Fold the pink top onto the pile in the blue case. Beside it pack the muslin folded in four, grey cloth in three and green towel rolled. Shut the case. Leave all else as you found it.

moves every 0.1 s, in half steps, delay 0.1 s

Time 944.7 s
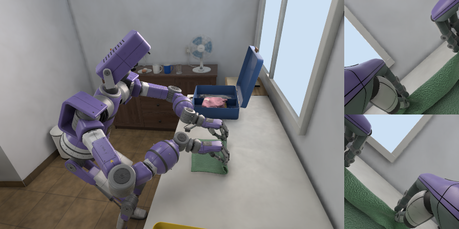C529 R546655419554583489584446498000t515538624i521553626m504551626r487547622e445630372 L555655458554583488423554534000t516463625i522448626m506448626r487453622e491627546

R500508500497500489500 L500508500497500489500
R503510499496500486500 L502512501498500487500
R503510499497500489500 L503510499497500489500
R500506500499500491500 L499508497497500491500
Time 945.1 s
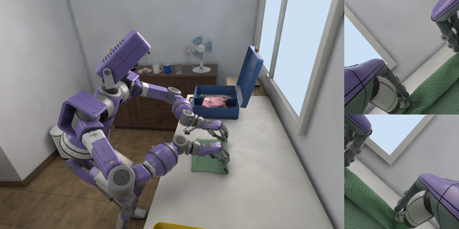C529 R547657418560579486579439500000t515538624i521553626m504551626r487547622e443633372 L555657458560579487428561532000t516463625i522448626m506448626r487453622e489630546

R495506503499500491500 L496506501499500491500
R493506502499500491500 L493508502498500493500
R493508502498500493500 L495506503498500493500e497504503
hold
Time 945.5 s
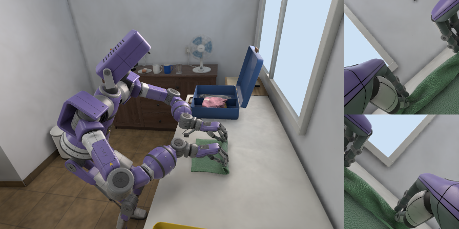C529 R546658419565575486576435500000t515539624i521553626m504551626r487547622e442636373 L555658458564575486431565531000t516463625i522448626m506448626r487453622e488632547

L500502500
hold
hold
R496496501501500498500 L493498502501500498500
R489494501499500496500 L487494502499500496500
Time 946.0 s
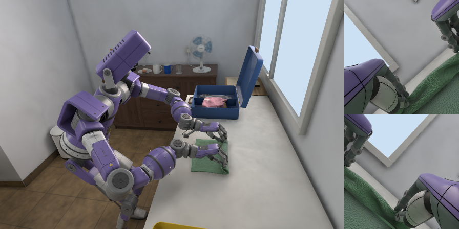C529 R546658419565574486575434500000t515538624i521553626m504551626r487547622e441636372 L554658458565574486432566532000t516463625i522448626m506448626r487453622e488632547

R485494502499500496500 L484494503500500494500
R484494503499500496500 L484496503
R484498503499500496500 L484498503499500496500
R484502503497500495500 L484502503499500496500
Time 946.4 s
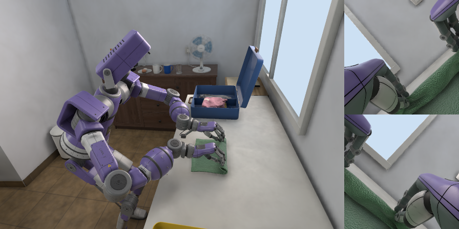C529 R542657420568572485573432501000t515539624i521553626m504551626r487547622e439637372 L551657459568572485434569531000t516463625i522448626m506448626r487453622e487633548

R484504503497500495500 L484504503499500496500
R484506503499500496500 L484504503499500496500
R489506503 L489504503
R491506501501500498500 L491506501
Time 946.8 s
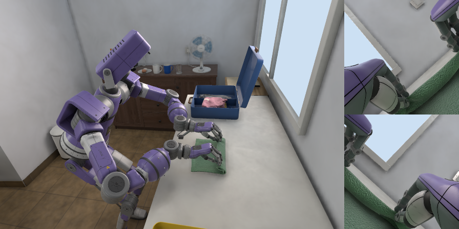C529 R539658420570570485571430501000t515539624i521553626m504551626r487547622e437639371 L548657460570570485436571531000t516463625i522448626m506448626r487453622e485635550

R491506501 L491508501
R491508501 L491508501
Re501496496
hold
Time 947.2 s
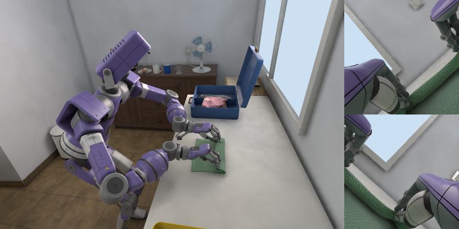C529 R538659420570570485571429501000t515539624i521553626m504551626r487547622e436639371 L546659460570570485436570531000t516463625i522448626m506448626r487453622e485636550

hold
hold
R496504501499500502500 L497504501
R493506502501500504500 L495506503499500502500
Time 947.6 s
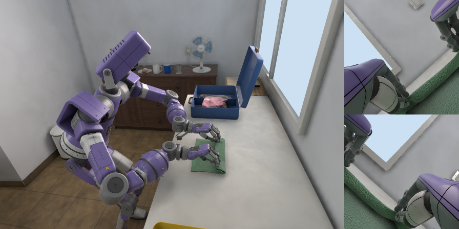C529 R538659420570570485571429501000t515539624i521553626m504551626r487547622e436639371 L546659460570570485436571531000t516463625i522448626m506448626r487453622e485636550

R493508502501500504500 L493508502501500504500e501494503
R493508502501500504500 L496506501501500504500
L496504501
L497504501
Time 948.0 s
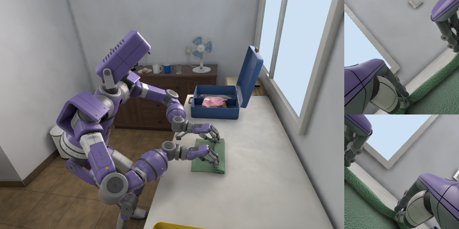C529 R536661421568572485573432501000t515539624i521553626m504551626r487547622e435639371 L545660460568572485434569531000t516463625i522448626m506448626r487453622e485636550

hold
hold
R500498500504500514500t504532484i498480490m501490494r500502500 L500498500503500516500t503467484i497522490m499510494r500498500
R500496500508498528500t502514493i499496497m500501497r499511501 L500496500508500530500t501484493i499507496m498499497r500492500
R500494500507498531500t500493499i500513500m500515500r498523502 L500494500506500533500t499506499i499489500m498485500r499482501
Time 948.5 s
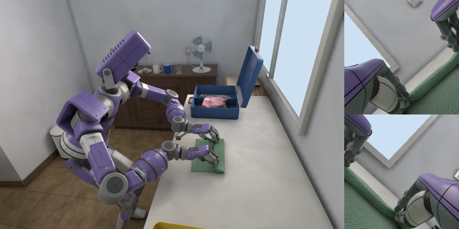C529 R536661421563576486577436500000t515539624i521553626m504552626r487548622e437636370 L545660460563577486430564532000t516463625i522448626m505447626r487452622e486633550

R498498499506500529500t500484500i500516499m500518500r500516500 L498498499506500529500t499514500i499484500m499488499r500480501
R497498501505500523500t500482501i500516499m500516500r502508499 L496498499505500523500t500517500i499481499m500485500r501488500
R497498501505500518500t500489501i500508499m500506499r501505498 L496500501505500518500t500510501i500490499m500493500r501493499e512478495
R495498503504500514500t500497501i500502501m500501500 L496498501502500513500i500497499
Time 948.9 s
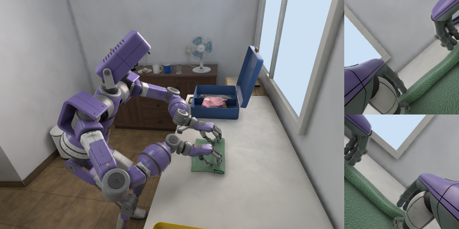C529 R535661421549587490587451498028t515526624i521568625m504570626r487566622e440632369 L544661461548587489420549534026t515474624i521432626m504433625r487432622e488630549

R495500503503500511500m500499500 L496500501503500511500i500501500
R496500501501500511500t500501500i500499500 L496500501503500509500t500499500
R496500501501500509500 L496500501501500509500
R496500501502500507500 L496500501501500509500
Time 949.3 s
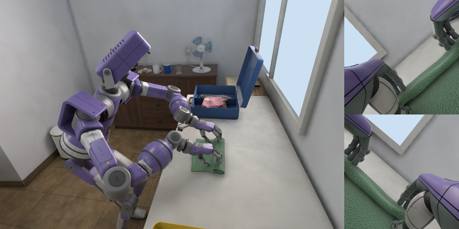C529 R534661421540591492591460498032t515523624i521570625m504571625r487570621e442630369 L542661461540591492416540535032t515477625i521430625m504430625r488429621e490627549

R496500501500500506500 L495500503
L497500501501500503500
hold
hold
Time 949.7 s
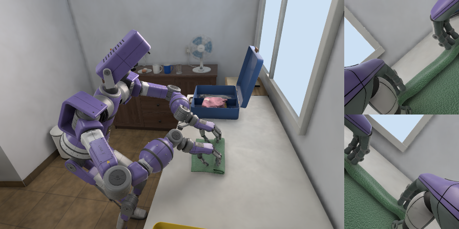C529 R533661422537593492593463497032t515524624i521570625m504571625r487570621e442629369 L542661461537593492414537536032t515477624i521430625m504430625r488429621e490627549

hold
R497498501502500501500 L498498499
R496496501 L496496499
R496496499 L496494499499500502500
R498496499499502502500 L497494501
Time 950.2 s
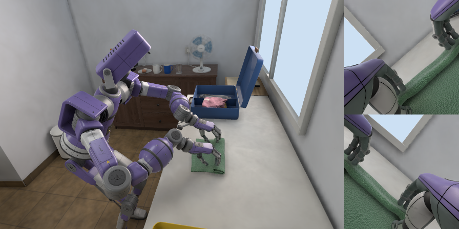C529 R532660422537593493593463497032t515524624i521570625m504571625r487570621e442629369 L541660461537593492414537536032t515477624i521430625m504430625r488429621e490626549

R497494501501502504500 L497494501501500504500
R497492501503500505500 L497492501501500504500
R497492501502500507500e506484495 L498492499502500507500
R498492499500500506500 L497492501502500507500
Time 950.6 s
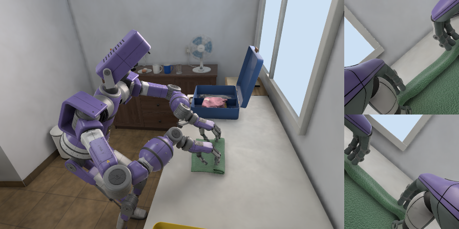C529 R532659422534594493594466496032t515524624i521570625m504571625r487570621e442628369 L540659461534594492413534536032t515477624i521430625m504430625r488429621e490625549

R498494499
hold
R500498500
hold
hold
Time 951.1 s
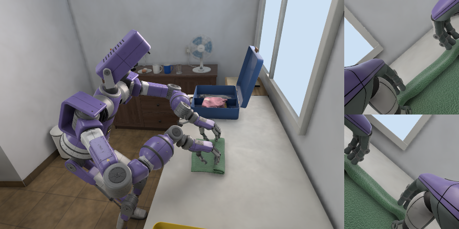C529 R531658422532595493595468496032t515524624i521570625m504570625r487570621e443626368 L540658461531595493412532536032t515477624i521430625m504430625r488429621e491624549

hold
R493498502503500505500 L494496500501500504500
R489496503503500509500 L487494502503500509500
R484494503503500511500 L482494503503500511500
R484494503502498513500 L482496505503500511500
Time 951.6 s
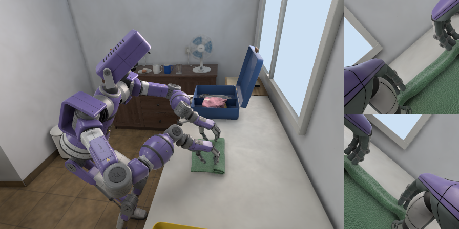C529 R530657422528596495596472496032t515524624i521570625m504570625r487570621e444625368 L538657462528596494411528536032t515477624i521430625m504430625r488429621e491623549

R482494503502498513500 L484496505503500511500
R484494503503500511500 L484494503502500513500
R484494505503500511500 L484494503502500513500
R484496505502500513500 L484494503503500511500
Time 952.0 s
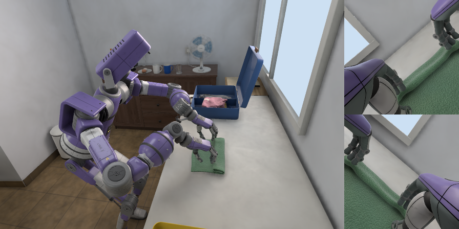C529 R526656423519598496598481496032t515524624i521570625m504570625r487570621e444623368 L534656462519598495409519537032t515477624i521430625m504430625r488429621e492622549

R482498503503500511500 L482498503503500511500
R482500503501500509500 L482500503503500509500e504490501
R482502503501500509500 L482502505503500509500
R482502505501500509500 L482502505501500509500
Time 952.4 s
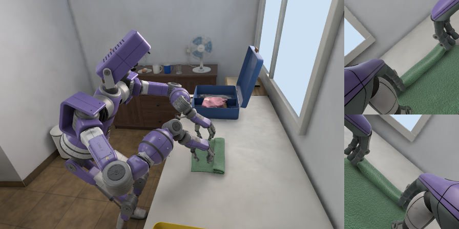C529 R522656424512599498599488496032t515524624i521570625m504570625r487570621e444622367 L530656463512599498408512537032t515477624i521430625m504430625r488429621e492620549

R482500505501500509500 L482502505501500509500
R482502505503500509500 L482502505501500509500
R482502503503500509500 L482502503501500509500
R482502503501500509500 L482502503501500509500
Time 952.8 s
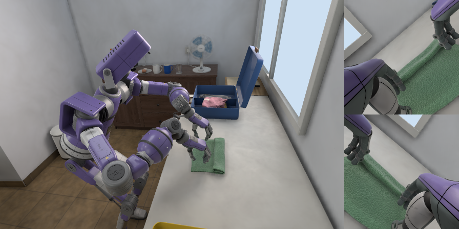C529 R518656425506600499600494496032t515524624i521570625m504570625r487570621e444622367 L527656464506600498407506537032t515477624i521430625m504430625r488429621e492620549

R489500503 L489500503503500505500
hold
hold
hold
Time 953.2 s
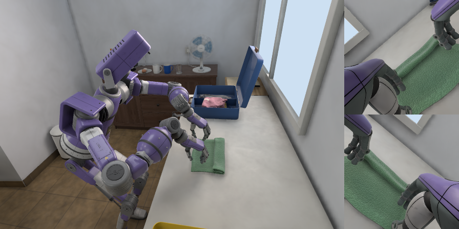C529 R516657425502600500600498496032t515524624i521570625m504570625r487570621e444622367 L524657465502600500407502537032t515477624i521430625m504430625r488429621e492620549

R502504501501498504500t500504500i500496500m500495500r500496500 L500508500501500504500t500495500i500504500m500505500r500505500
R502508501 L497516501
R503510499501498504500t500501500i500501500m500501500 L497520501501498504500t500499500i501500500m501500500
R501510498t501509498i500496499m500498499 L497518501t501492498i500504499m500502499r500501500
R501508498t500501500i500498500m500499500 L498516499t500499500i500502500m500501500
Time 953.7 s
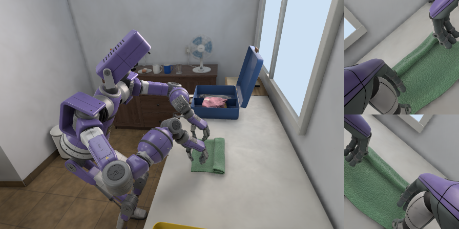C529 R516658425499600500600501497026t515527624i521568625m504568625r487566621e444622367 L524660465500600500407500536025t515473624i521432625m504433625r488434621e492621549

R500508500t500506499i500496500m500497500 L498516499t500495499i500503500m500502500
R500508500t501514496i500492498m500495499 L500514500t500490497i500505499m500503499
R500508500t500497500i500501500m500500501 L500512500t500502500i500499500m500500501
R500506500t499493502i500503501m500501501 L500508500i500498501m500499501
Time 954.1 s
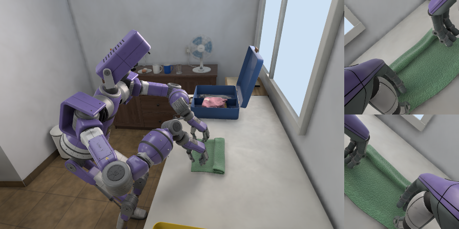C529 R516660425499600500600501497009t516538622i521561624m504563624r487566621e444623367 L524663465500600500407500536012t516464622i521438624m504436624r488434621e491623549

R500504500 L500506500i500497501
Rm500501500 L500506500
Rt500499500 L500506500
Lt500501501
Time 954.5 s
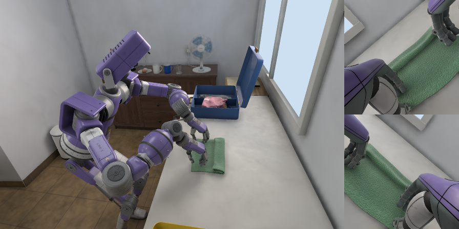C529 R516661425499600500600501497022t515528625i521565625m504565626r487566621e444623368 L524664465500600500407499536022t515471624i521434625m504434626r488434621e491623549

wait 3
Lm500500499
L500504500
L500506500
hold
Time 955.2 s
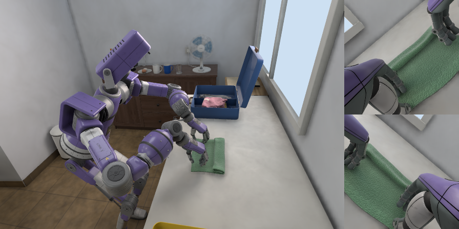C529 R516661425499600500600501497022t515528624i521565625m504566626r487566621e444623367 L524664465500600500407500536022t515472625i521435625m504435625r488434621e491624549

L500506500t499501500m500500501
hold
L500508500
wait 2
Lt500500499m500499500
hold
Li500498501m500498501
hold
Lt500496499i500502499m500501500r500504500
Lt501484496i500509497m500504498r500506500
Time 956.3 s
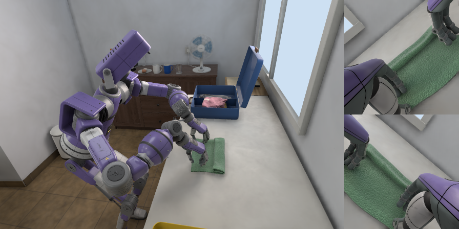C529 R516660425499600500600501497022t515528624i521565625m504566626r487566621e444623368 L524665465500600500407500536021t515472623i521435625m504435625r488435622e491624549

Lt503473490i499516494m500508497
Lt504471487i499517494m500508497
Lt503480490i500513495m500507498r500502500
L499506502t503486494m500505499r500502500
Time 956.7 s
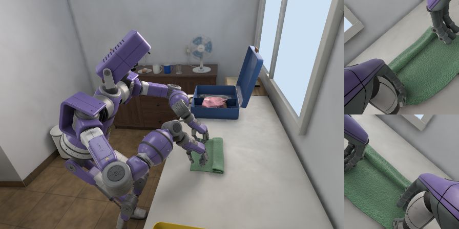C529 R516661425499600500600501497022t515528624i521565625m504566626r487566621e444623367 L524665465500600500407500536000t516451617i521444623m504443622r488441621e491624549

Lt503486494i499514495m500505499r500503500
Lt503485493i498514495m501505499r500503500
L498508499t503484492i498515494m501506498r500504500
Lt503483491i499517493m500506498
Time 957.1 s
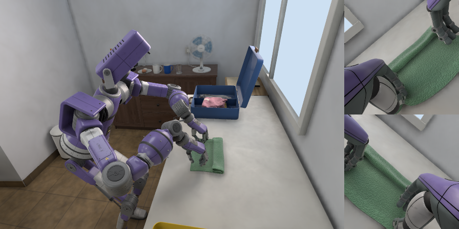C529 R516660425499600500600501497022t515528624i521565625m504566626r487566621e444623368 L524665465500600500407500536000t515451618i520445623m505445623r488445621e491624549

L499508502m500506498r500502500
Lt504482491m500506498r500502500
Li502518493m501506498
Lt504481490m501506498
Lt504480489i501519492m501507497r500501500
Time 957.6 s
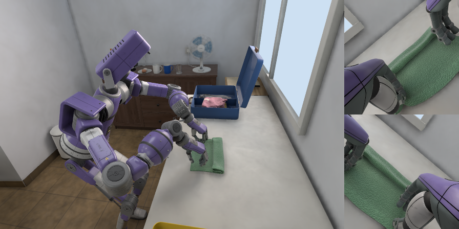C529 R516660425499600500600501497022t515528624i521565625m504566626r487566621e444623368 L524665465500600500407500536000t515451619i520445624m504446623r488447621e491624549

Lm500508497r500502500
L498508499t504479489i498518492
hold
Lr500501500
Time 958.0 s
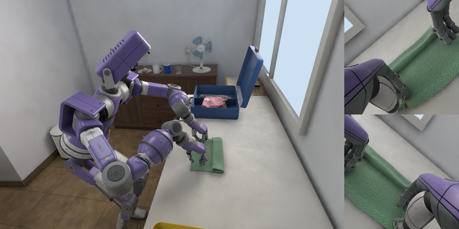C529 R516661425499600500600501497022t515528624i521565625m504566626r487566621e444623368 L524665465500600500407500536000t514449619i521447624m504450623r488449621e491624549

Li499519491m501506497r500501500
L501508504t506481489
Lr500501500
hold
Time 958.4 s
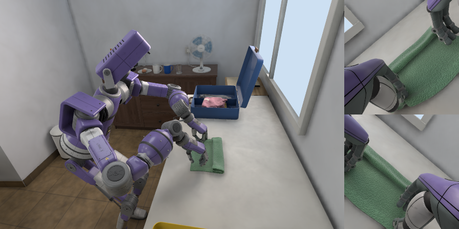C529 R516661425499600500600501497022t515528624i521565625m504566626r487566621e444623368 L524665465500600500407500536000t515448619i523447624m504450623r488450621e491624549

hold
L500502500
L500498500
L500494500t504481489
L500490500
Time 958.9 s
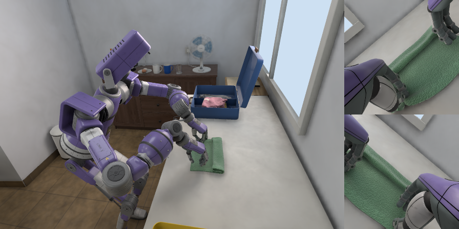C529 R516661425499600500600501497022t515528624i521565625m504566626r487566621e444623367 L524664465500600500407499536000t515448619i523447624m504450623r488451621e491624549

L501488498
L503488499
L502488501r500501500
L502488501
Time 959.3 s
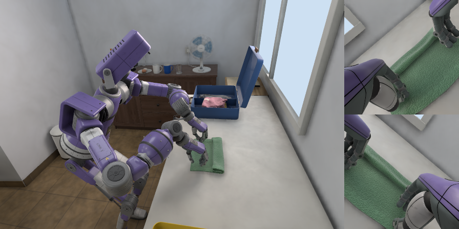C529 R516661425499600500600501497022t515528624i521565625m504566626r487566621e444623367 L524662465500600500407500536000t515448619i523447625m504450623r488451621e491623549

Lr500498500
hold
hold
Rt500496500i500504500m500504500r500503500 Lt504483491i496518492m501505498r500499500
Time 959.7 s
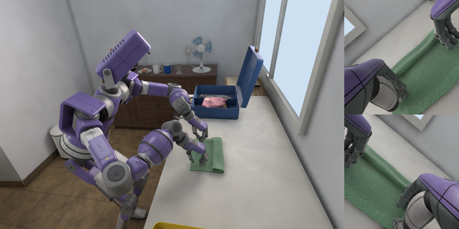C529 R516661425499600500600501497022t515528624i521565625m504566626r487566621e444623367 L524661465500600500407499536000t515448619i523447625m504450623r488449621e492622549

R503500499r500504500 L500498500t502497497i498508496m500497500r499493501
Lt499518503i498491501m500487502r500489500
Lt498530504i499482502m499483502r500486500
Ri500501500 Lm500486502
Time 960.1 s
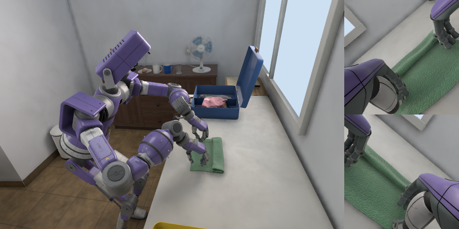C529 R516661425499600500600501497030t515524624i521569625m504570626r487570621e444623368 L524661465500600500407499536008t514462621i522439626m504439624r487439621e492622549

Li500490500m500490501r500491500
L497502501t500505501r500494500
L497504501t501501501i499499500
L497506501i499500500
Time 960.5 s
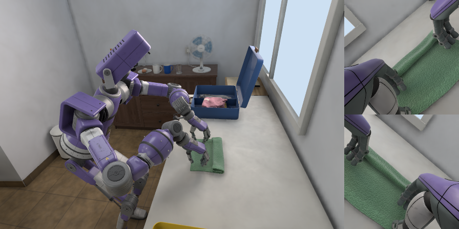C529 R516660425499600500600501497031t515524624i521570625m504570626r487570621e444623368 L524661465500600500407500536033t514478624i522429626m504429625r487429622e491622549

L498506499
L498506499t501499501i499501499
L498506499
hold
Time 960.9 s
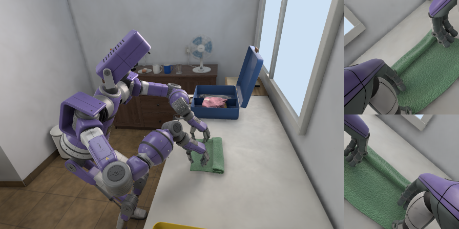C529 R516661425499600500600501497031t515524624i521570625m504570626r487570621e444623368 L524662465500600500407500536032t515477625i521430625m504429625r487429622e491623549

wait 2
L500504500
L501508503499500497500
L501508503
L500508500
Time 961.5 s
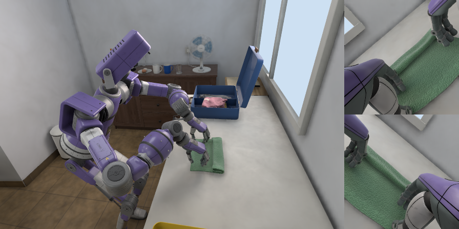C529 R516661425499600500600501497031t515524624i521570625m504570626r487570621e444623368 L524663465500600500407500536032t515477625i521430625m504429625r487429622e491624549

hold
L500504500
hold
hold
Lm500501500
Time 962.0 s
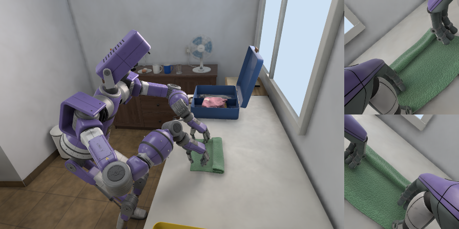C529 R516661425499600500600501497031t515524624i521570625m504570626r487570621e444623368 L524664465501600500407501536031t515476624i521430625m504430625r487429622e490624550

Lt500500499
hold
L500504500
Lt500501500
L500506500
hold
L500506500
L500508500i500499501m500499500
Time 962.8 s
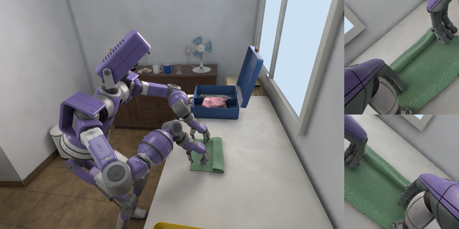C529 R516660425499600500600501497031t515524624i521570625m504570626r487570621e444623368 L524665465501600499407501536031t515477624i521431625m504430625r487429622e490624550

Lt500500501
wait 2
Li500498500
Li500497500m500499501
hold
Lt500497500i500502500m500502500r500503500
Lt500494500i500505500m500505500r500505500
Lr500505500
Lt500494500i500505500m500505500r500505500
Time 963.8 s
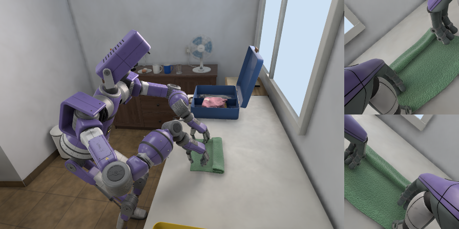C529 R516660425499600500600501497031t515524624i521570625m504570626r487570621e444623368 L524664465501600499407501536028t515475625i521432625m504432625r487432622e490625549

Lt500494500i500505500m500505500r500505500
Lt501494500i500505500m500505500r500505500
Lt501493499i500506500m500505500r500505500
L500506500t501493499i500506500m500505500r500505500
